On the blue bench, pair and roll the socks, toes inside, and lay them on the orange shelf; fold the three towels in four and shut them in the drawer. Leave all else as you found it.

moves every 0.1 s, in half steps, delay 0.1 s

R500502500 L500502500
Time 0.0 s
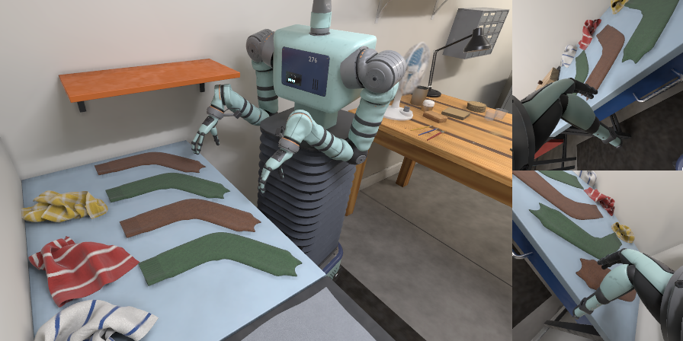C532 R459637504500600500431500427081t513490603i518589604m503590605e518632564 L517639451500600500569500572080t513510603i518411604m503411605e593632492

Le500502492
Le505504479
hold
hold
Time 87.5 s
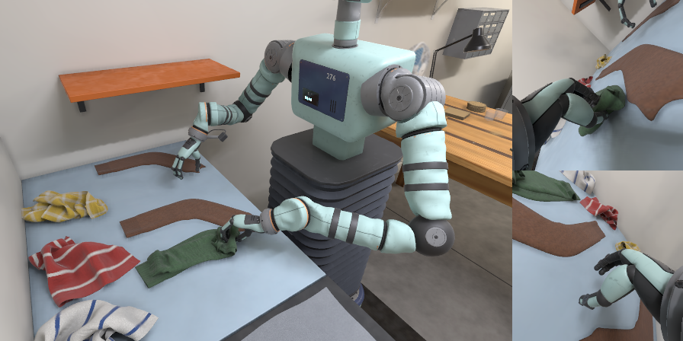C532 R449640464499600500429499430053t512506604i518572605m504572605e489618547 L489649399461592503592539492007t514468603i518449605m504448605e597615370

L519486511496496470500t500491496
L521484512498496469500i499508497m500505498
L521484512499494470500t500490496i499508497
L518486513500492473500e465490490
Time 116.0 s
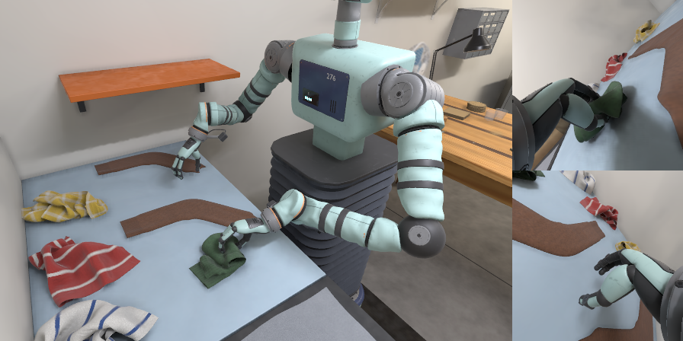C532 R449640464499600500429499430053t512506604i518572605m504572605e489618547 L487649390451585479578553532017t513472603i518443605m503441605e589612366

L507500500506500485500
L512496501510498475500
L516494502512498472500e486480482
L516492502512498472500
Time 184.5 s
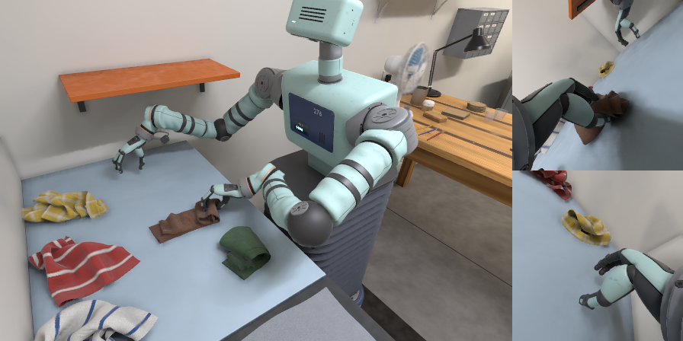C532 R397644474489599492418486444053t512507604i518572605m503572605e470634535 L470649430451587494586550512012t513473605i518449606m504447606e530605365

Lt501483494i500510496m500507497
hold
Lt501485495
Li499510497
L504500501501500491500
L508496503502498480500
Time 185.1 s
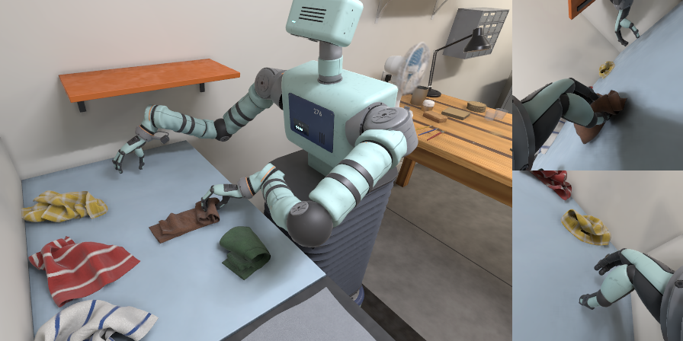C532 R397644474489599492418486444053t512507604i518572605m503572605e470634535 L470649430451587494586549512010t514471604i518449605m503448606e530604365

L511492505504498473500e488476499
L511490505504498473500e488472499
L511490505504498473500e487474501
L513490506504498473500
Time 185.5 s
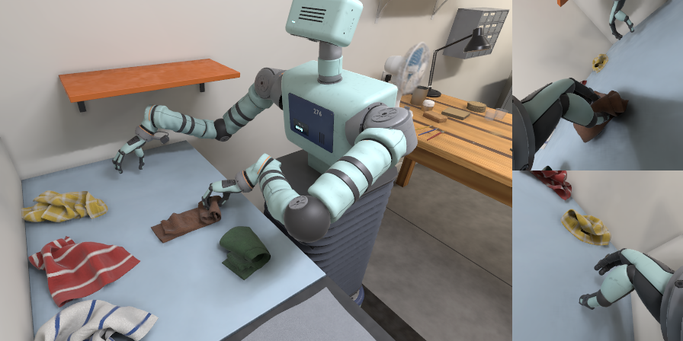C532 R397644474489599492418486444053t512507604i518572605m503572605e470634535 L473647431469595496594531514009t513472605i518450606m503449605e528599365

L514488505504496473500
L514486505504494473500
L513486506505494472500
L513486506505494472500
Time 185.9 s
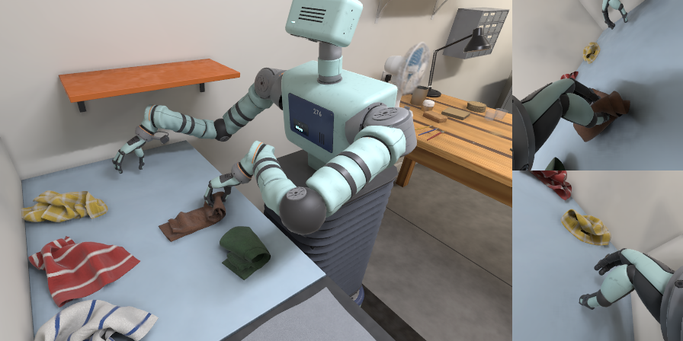C532 R397644474489599492418486444053t512507604i518572605m503572605e470634535 L476645432489599498598511518009t513472605i518450605m503449605e525595366

L513486506506492475500t501485495
L514486505506492475500
L506488502506492475500
L495492497506492475500
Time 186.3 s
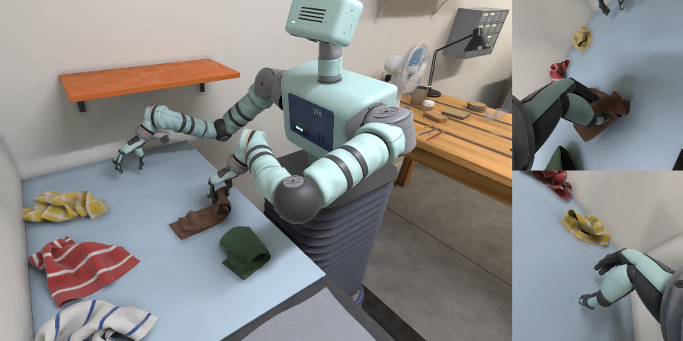C532 R397644474489599492418486444053t512507604i518572605m503572605e470634535 L479641434510600503597490524009t513472605i518451605m503450605e522589368

L489494492506492477500
L489496492508490479500
L489496492508490479500
L490496493506492477500
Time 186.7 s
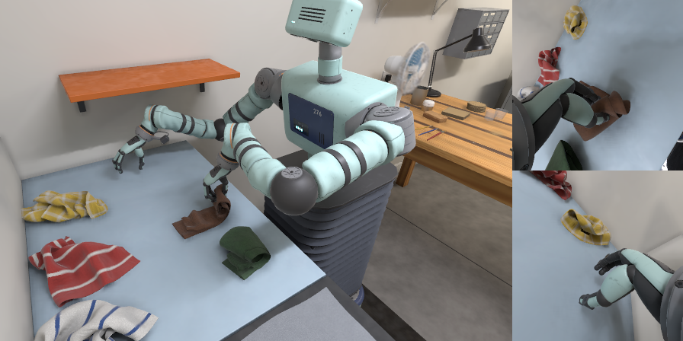C532 R397644474489599492418486444053t512507604i518572605m503572605e470634535 L477640433527596510591472529009t513472605i518451605m503450605e521586369

L489500492507490476500
L484502488510488475500
L482504487512490476500
L485506487511490478500
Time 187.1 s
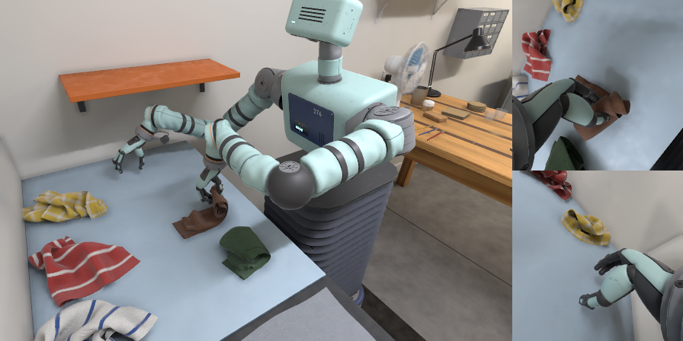C532 R397644474489599492418486444053t512507604i518572605m503572605e470634535 L474639431543588519582453533009t513472605i518451605m503450605e519586371

L485506487509488477500
L484506488510488475500
L482510487513490475500
L482518484514490473500
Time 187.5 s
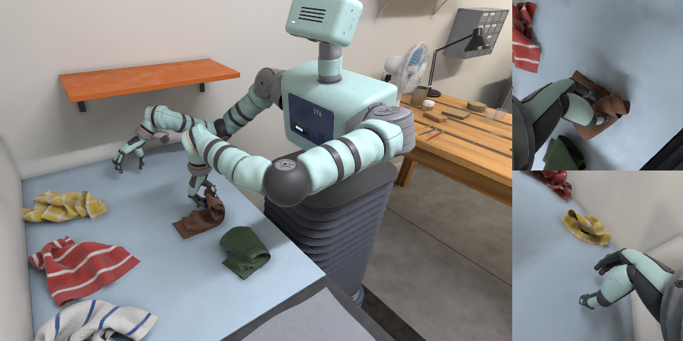C532 R397644474489599492418486444053t512507604i518572605m503572605e470634535 L470640429557576530568435535009t512472605i518451605m503450605e517586374

L478522482515488472500
L479522485517488473500
L487514491511492481500
L496506495
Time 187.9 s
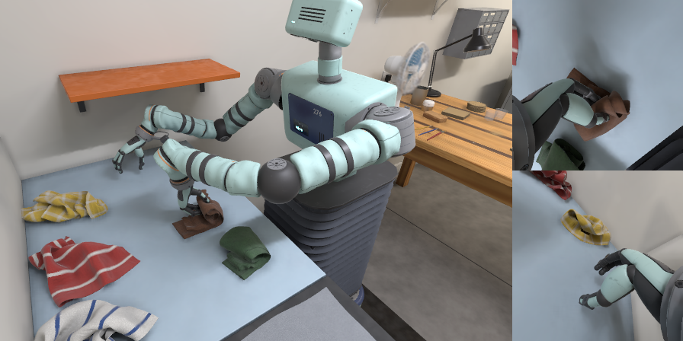C532 R397644474489599492418486444053t512507604i518572605m503572605e470634535 L465644426569557544548418531009t512472605i518451605m503450605e514590382

hold
hold
hold
hold
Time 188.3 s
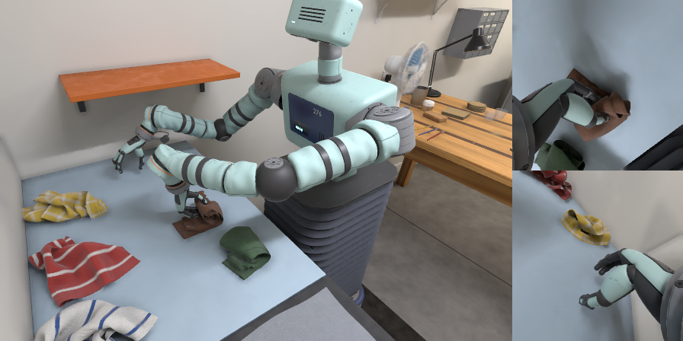C532 R397644474489599492418486444053t512507604i518572605m503572605e470634535 L465644426569557544548418531009t512472605i518451605m503450605e514590382

L505502493
L506504487
L506506485
L505506486
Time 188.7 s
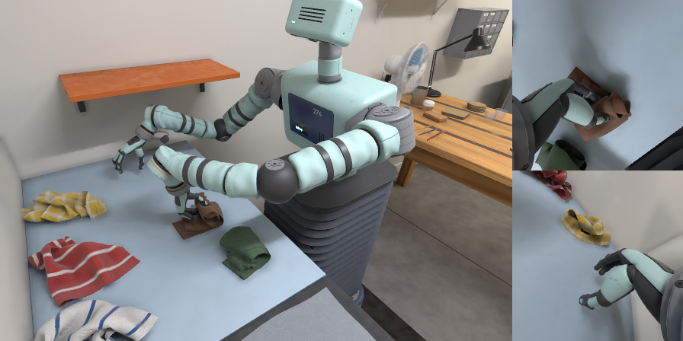C532 R397644474489599492418486444053t512507604i518572605m503572605e470634535 L466644423569557544548418531009t512472605i518451605m503450605e515590380

L503502492t501488496i499506498m500504499
L501500496t501496499i500501499m501500500
L500498497t500503500i500495500m500496501
L501498498t500501500i500497500m500498500
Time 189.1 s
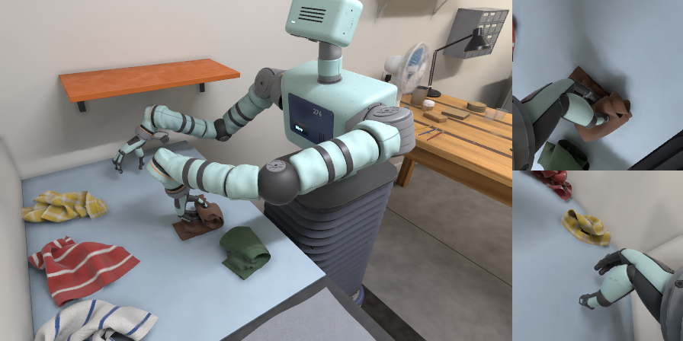C532 R397644474489599492418486444053t512507604i518572605m503572605e470634535 L466644422569557544548418531012t513473605i518449605m504448605e515590380

L501498498t500507499i500492500m500493500
L500498497t500508499i500491499m500492499
L495496494t500508499i500493500m500492500
L489496492t500503500i500498500m500497500
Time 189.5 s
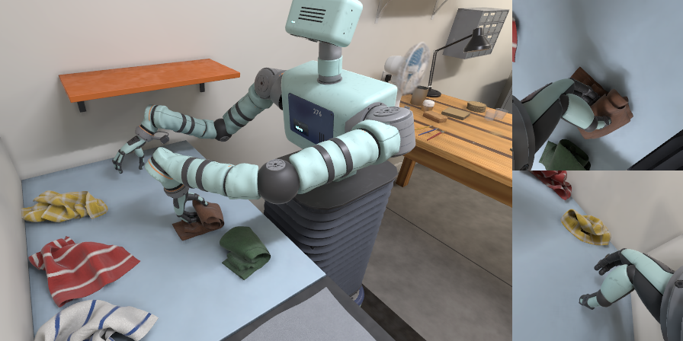C532 R397644474489599492418486444053t512507604i518572605m503572605e470634535 L465644421569557544548418531028t512481604i518440605m503440605e514590380

L485496490m500501500
L484496488t501495500m500501500
L484494488t501490498i500504499m500503499
L487492491500502503500t500498500i500501500m500501500
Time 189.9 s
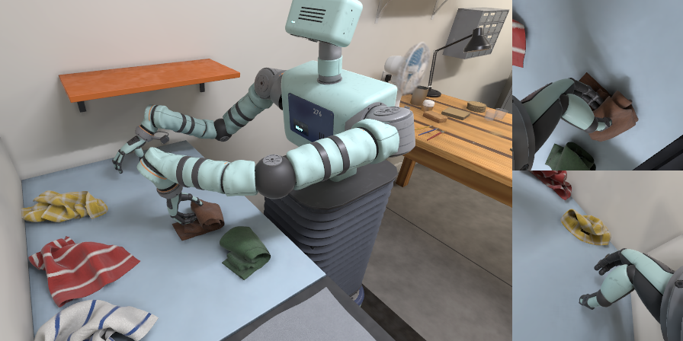C532 R397644474489599492418486444053t512507604i518572605m503572605e470634535 L461642419569557544548418531024t513478604i518441605m503440605e512589384

L492484494494506513500t500503500
L498474496487510522500
L503468500486512527500
L504468501485512528500t500503500i500498500m500498500
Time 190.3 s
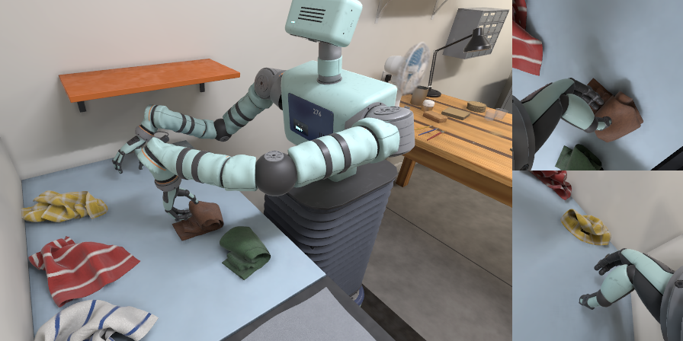C532 R397644474489599492418486444053t512507604i518572605m503572605e470634535 L459637418563570535561428533026t513480604i518441605m503441605e514585379

L511478505486510527500
L519486511488506528500t500503500i500496500m500496500
L522490513488504528500
L525492513489504526500t500503500i500497500m500497500
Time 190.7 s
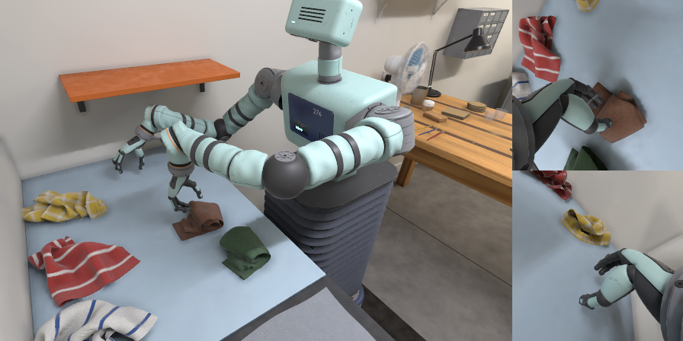C532 R397644474489599492418486444053t512507604i518572605m503572605e470634535 L461634420547585523577448536032t513483604i518438605m503438605e518581372

L525492513489506526500t500503500i500497500m500497500
L525492513488504528500t500503500i500497500
L525492513488504528500t500504500i500497500m500497500
L524494515489504526500e511500488
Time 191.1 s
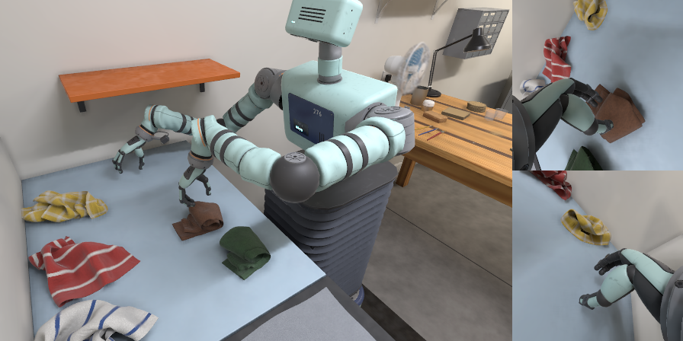C532 R397644474489599492418486444053t512507604i518572605m503572605e470634535 L466632422526596512588472537040t513487604i518434605m503434605e521578367

L524494515489504526500t500504500i500497500m500497500
L524494515488504528500
L525494513488504528500t500504500i500496500m500496500
L524494512490504525500
